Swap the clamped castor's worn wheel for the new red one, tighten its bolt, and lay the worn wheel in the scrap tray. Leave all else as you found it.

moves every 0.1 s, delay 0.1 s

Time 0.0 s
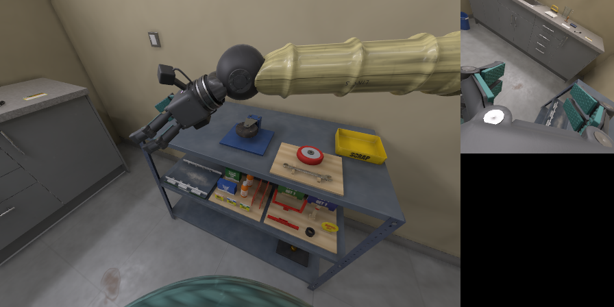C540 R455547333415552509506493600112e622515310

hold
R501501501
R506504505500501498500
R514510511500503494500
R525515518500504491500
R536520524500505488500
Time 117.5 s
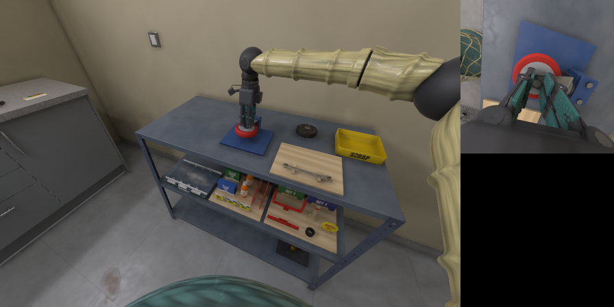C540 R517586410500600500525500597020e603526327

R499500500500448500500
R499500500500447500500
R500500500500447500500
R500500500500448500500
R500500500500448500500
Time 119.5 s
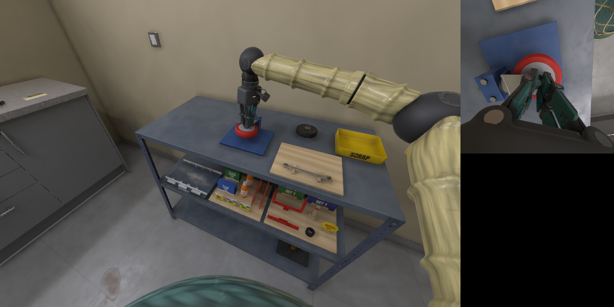C540 R517586411500600500418500442009e606543332

R499499500
hold
hold
R499499500500522500500
R499499500500545500500
R499499500500552500500
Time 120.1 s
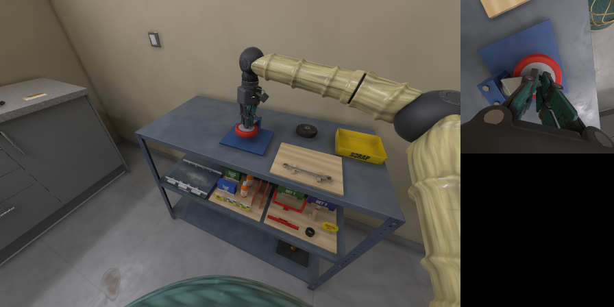C540 R517586411500600500404500472008e606541331

R499499500499552500500
R499499500500552500500
R499499500500552500500e498491498
R499499500500552500500
R499499500500553500500
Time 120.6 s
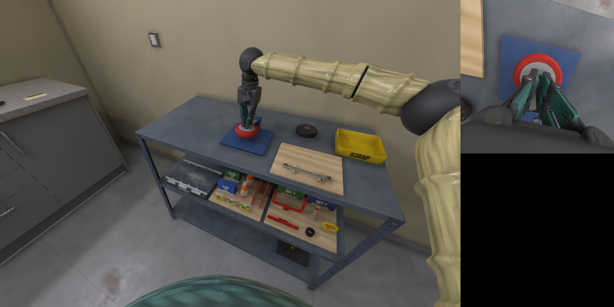C540 R517586411500600500424500565008e605535329

R499499500500553500500
R499499500500552500500
R499499500500552500500
R499499500500552500500
R499499500500552500500
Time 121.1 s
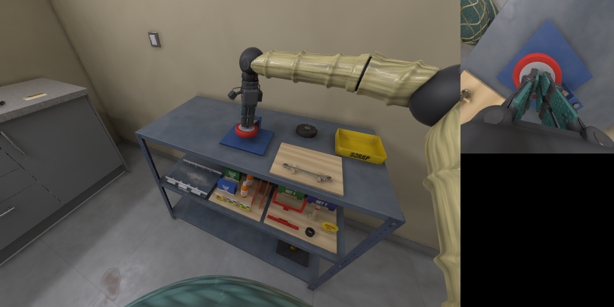C540 R517586411500600500503500600008e604529328

R499499500500552500500
R499499500500552500500
R499499500500553500500
R500499500500553500500
R500499500500552500500
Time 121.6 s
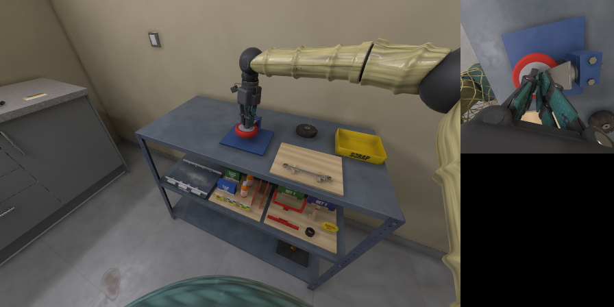C540 R517586411500600500590500543008e600518324

R500499500500552500500
R500499500500553500500
R500499500499555499500
R500499500499555499500
R500499500500555499500
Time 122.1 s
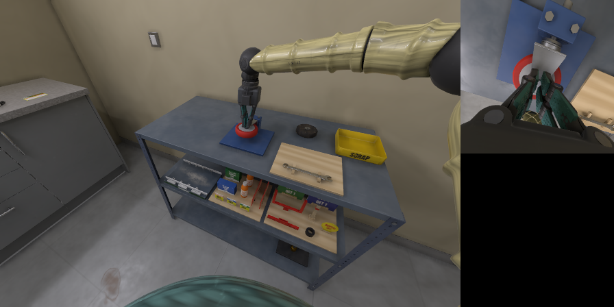C540 R517586411500600500584500446008e594508321

R500499500500555499500
R500499500500550499500
R500499500500533499500
R500499500500516499526
hold
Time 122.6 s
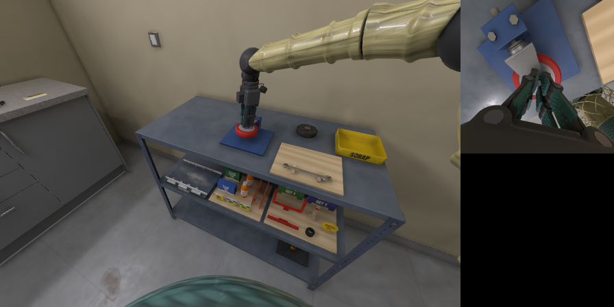C540 R517586411500600500528500404008e588501318

hold
hold
R500500500500500500500
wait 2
R500495500
R500489500501498500500
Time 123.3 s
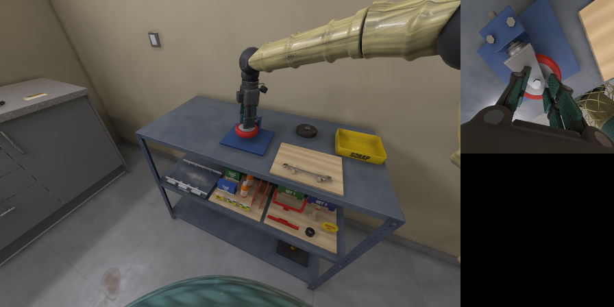C540 R517586411500600500525500403034e587500318

R501486498502494500500
R503486497504489500506
R506488495506485501500
R507490492507483501500
R510492490507483500500
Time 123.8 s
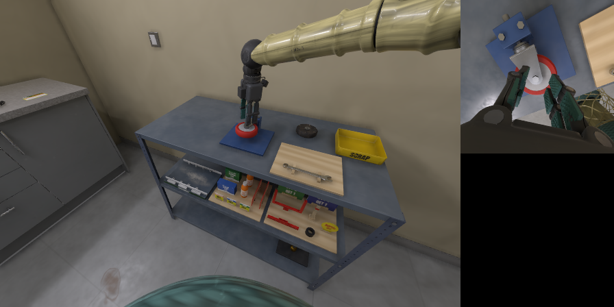C540 R519580409499600506540506408040e592498314

R511494489507483499500
R511496488508484498500
R512497487508484498500
R513497486507483498500
R514499486507483497500
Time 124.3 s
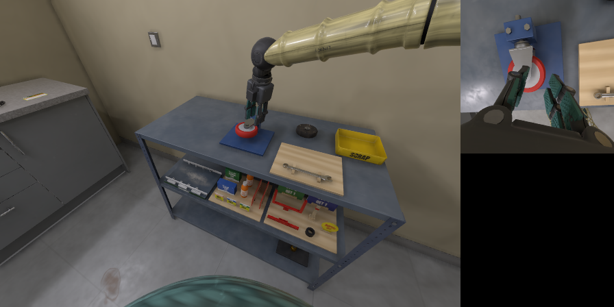C540 R525577403498598520566517427040e604495305

R514499485507484496500
R514499484506484496500
R514500484506483495500
R515502484505483494500
R515502484504483494500
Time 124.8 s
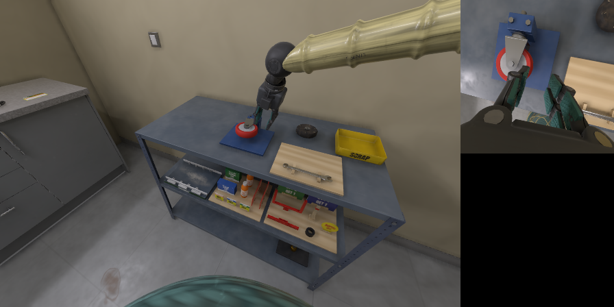C540 R532577395497595532587518454040e617494295

R515502484504483494500
R516503483503484493500
R516503483502484493500
R515503483501483493500
R516504483500483492500
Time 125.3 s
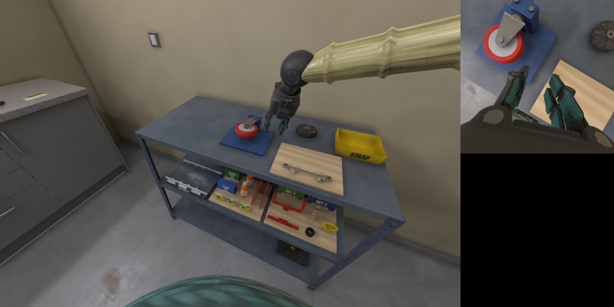C540 R541578386497593537599509485040e628495286

R516505484498484492500
R514505484497484492500
R514506484497483493500
R515506483496483493500
R515506484495484494500
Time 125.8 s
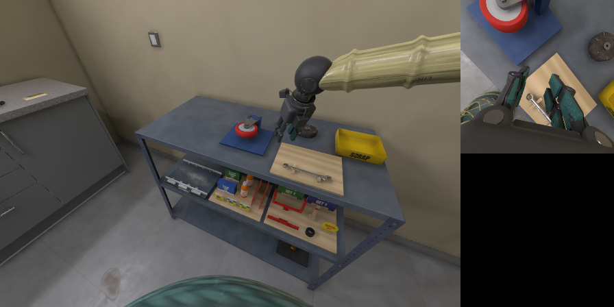C540 R550581377499594534598495518040e637499280

R514506485494484494500
R514507485494483494500
R514507484494483495500
R513507485493484495500
R512508486492484496500
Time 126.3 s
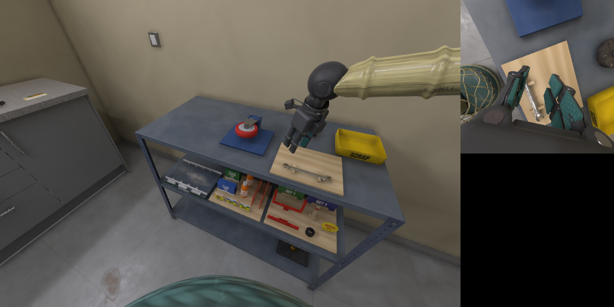C540 R558585368500597525587488548040e645504276

R511509487492484497500
R511509488492484497500
R510509489492484498500
R509509490492483498500
R508511491493483499500
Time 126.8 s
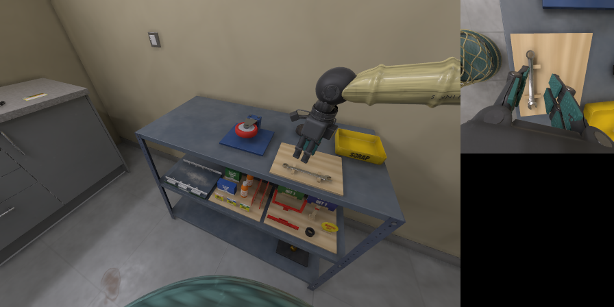C540 R565590361500600509564493576040e650511275

R506511493494484500500
R503509496495488500500
R501506498496492500500e502508505
Re501506503
R500501499
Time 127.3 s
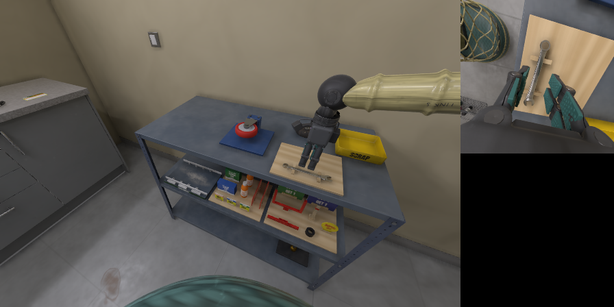C540 R567594358499600500545500589040e652515276

hold
hold
R499504500500500499494
R499508500
R499514499
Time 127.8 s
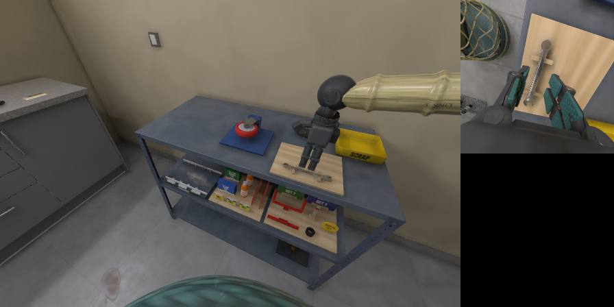C540 R567596358500600500545500589037e652516277

R500518499
R500518499500501500500
R499516500
R499511500
R500507500
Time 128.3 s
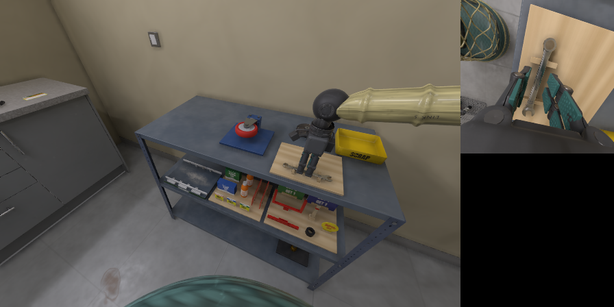C540 R567604358500600500546500589034e652518279

R500503500
hold
R499500500500500500466
hold
hold
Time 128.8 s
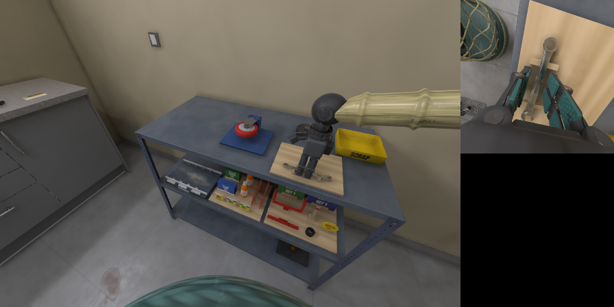C540 R567606358500600500546500589018e652519280

hold
hold
hold
R500494500
R499487501500499500500
R496478505501498500500
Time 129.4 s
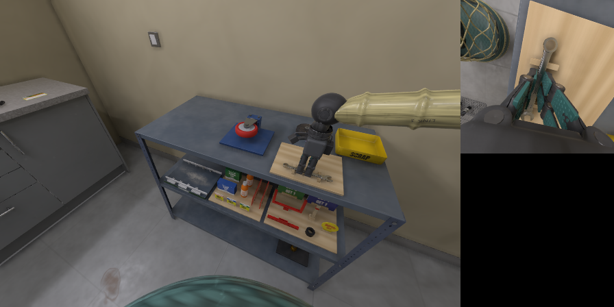C540 R567604358500600500546500589013e652518279

R493471510500497500500
R488467518500496500500
R482467526500496500500
R477470532500496500500
R474475537500496500500
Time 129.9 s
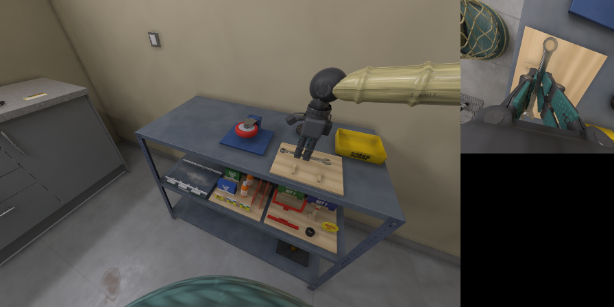C540 R562590365500600500540500591013e646513283

R473480539500496500500
R472483541501496500500
R472487542501495500500
R471490542501495500500
R473495540501496500500
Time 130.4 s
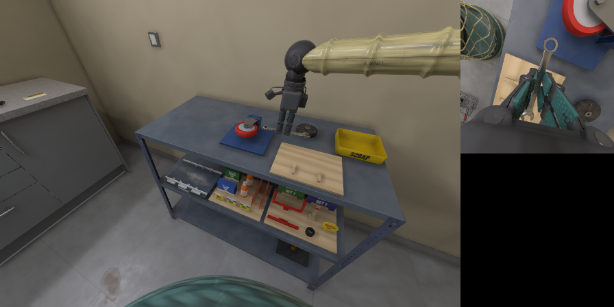C540 R546578389500600499532501595013e625510304

R475500536501496500500
R480505529501496500500
R484508522501497500500
R490512514501498500500
R495514508501498500500
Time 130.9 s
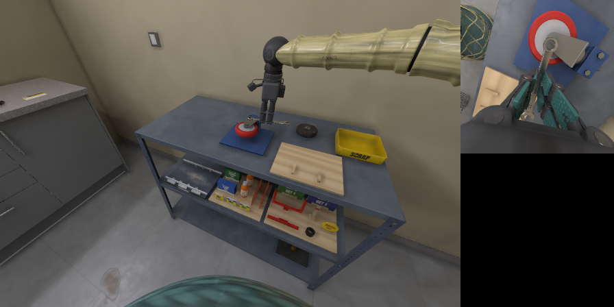C540 R534580405500600499525501597013e612514315

R498513503
R500509500
R500504499
hold
hold
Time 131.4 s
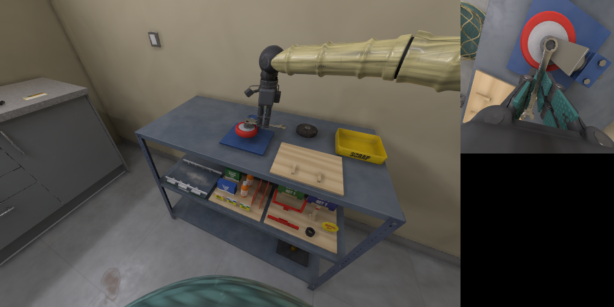C540 R534585406500600500524500597013e612516317

R500500500
R500501500500501500500
R500502499
R499502499
R500502500
hold
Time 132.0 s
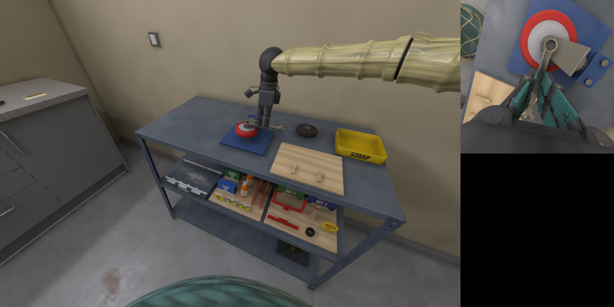C540 R534586406500600500525500597013e612516317

R500502500
hold
hold
hold
R499500498500504499500
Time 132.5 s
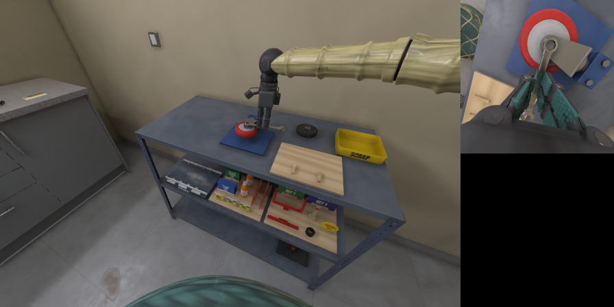C540 R534586406500600500525500597013e612516317

R498500495500508499500
R498499493500512500500
R497499491500516500500
R496500491500517500500
R495500491500517500500
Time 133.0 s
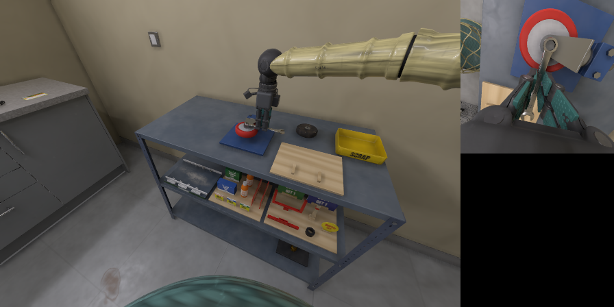C540 R532587403500600500544500590013e612513315

R495499491499517500500
R494499492499518500500
R494500492500518500500
R493500492500517501500
R493499493499518501500
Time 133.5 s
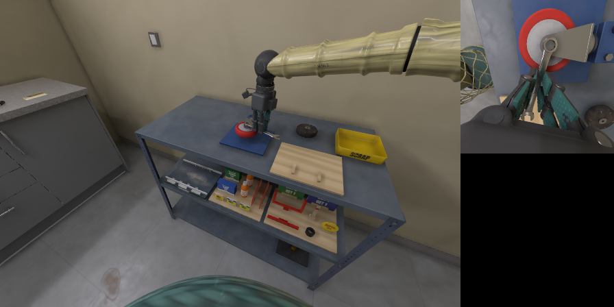C540 R529587399501600501571499571013e610508313

R493499493499517500500
R494499495499515500500
R495499496499512501500
R495499496499511501500
R495499496500511501500
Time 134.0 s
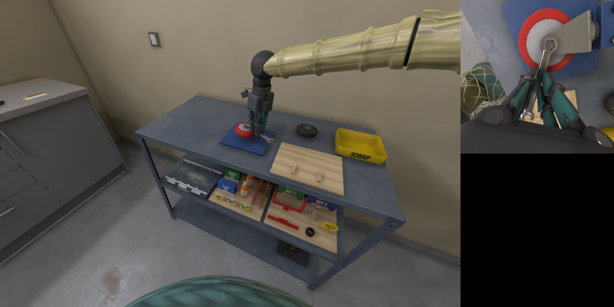C540 R525587396501600500587499550013e606504311

R495499496500511501500
R495499497499510501500
R497499498499507501500
hold
R498499498
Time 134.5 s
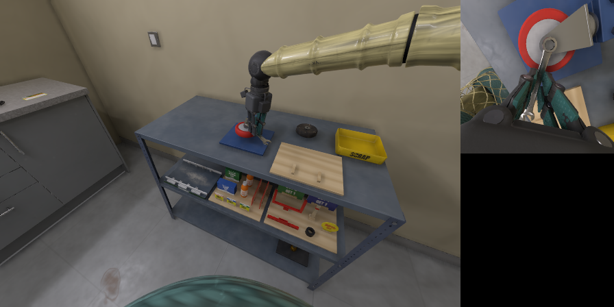C540 R524587395501600500591499541013e605502311

hold
R498499498500504501500
R501499499500499501500
R503499501500494501500
R504498501500494500500
R502497500
R500497499
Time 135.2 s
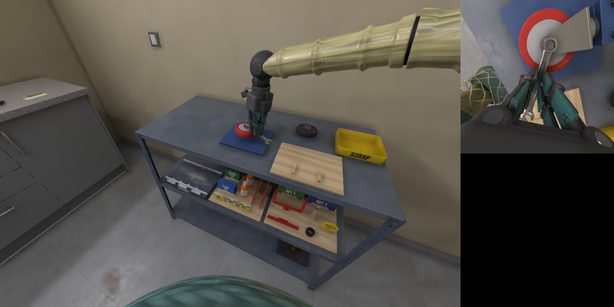C540 R525586396500600500588500547013e606503312

R500496499
R501496499
R500495500
hold
hold
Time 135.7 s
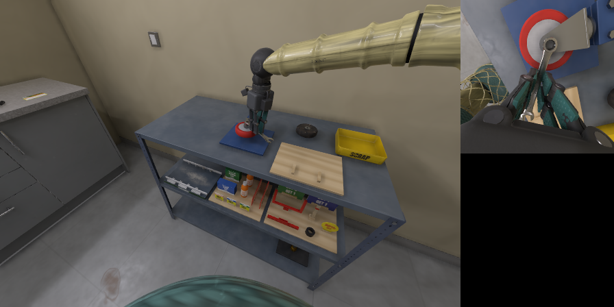C540 R525584396500600500588500547013e606503311

hold
hold
R502494498500498500500
R504488496500496500500
R510486490500494500500
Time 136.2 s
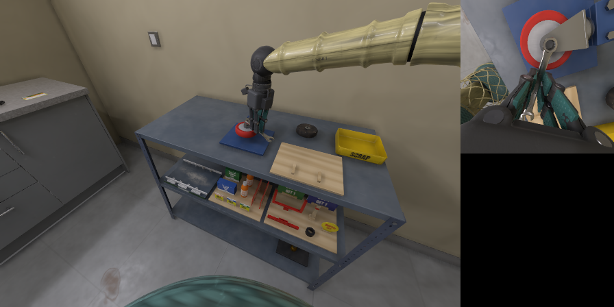C540 R526582395500600500587500550013e607502310

R517488483500492500500
R527492475500489500500
R535497468499488500500
R539503465499488500500
R540509464499487500500
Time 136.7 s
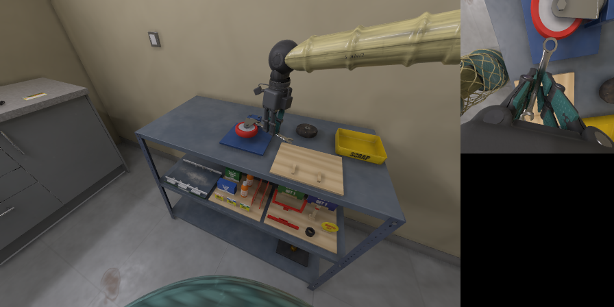C540 R539579383500600501577499564013e620501300

R539515464499487500500
R538519465499488500500
R536525467499488499500
R532529470499487499500
R525531476499488500500
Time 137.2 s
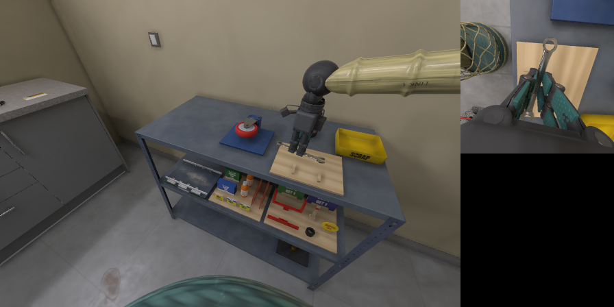C540 R562591363501600501557499582013e646510281

R517530483499490500500
R509526491499493499500
R503521496499495499500
R501515499
R500509500500499500517
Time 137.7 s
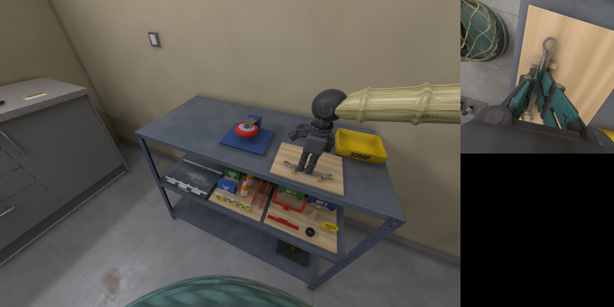C540 R567604358501600499547500588013e651516279

R500504500
hold
hold
hold
hold
R499494500
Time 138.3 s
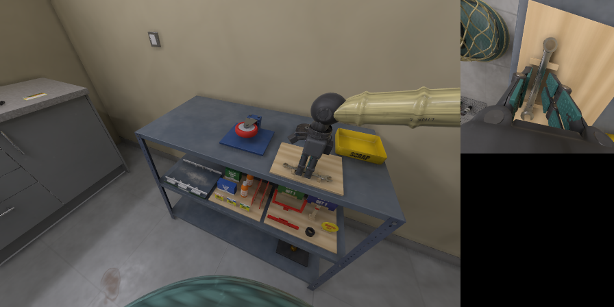C540 R567606358501600499546500589030e651517280

R500487500501501500500
R501480503502506500500
R503476508504512499540
R505478516505516499540e497490496
R508481523506517499540
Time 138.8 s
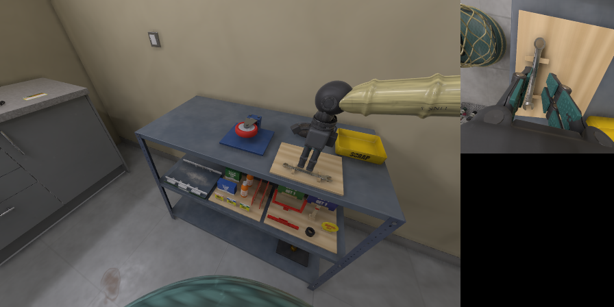C540 R568597360502600504557496582030e651513277

R511486528506518500540
R512489531506518500540
R513492533506518500540
R514494534507517500540
R514496535507517501535
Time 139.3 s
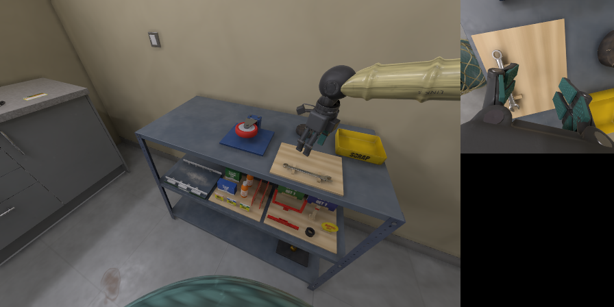C540 R575590378505599514583488555094e647510279

R514497536507518501500
R514499536507518501500
R514500536507517502500
R514501536508517502500
R514503536508517502500
